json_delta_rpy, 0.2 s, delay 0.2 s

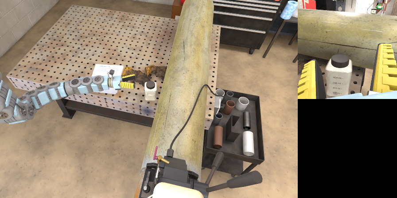R 607 443 180, 96 28 6, 24 -91 35, 92. Camera 899 -376 1129, -15 59 -79, 97 25 0

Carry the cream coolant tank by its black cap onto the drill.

{"arm": {"position": {"x": -3.9, "y": 12.7, "z": -6.7}, "rotation": {"roll": 3.9, "pitch": 3.3, "yaw": -6.3}}}
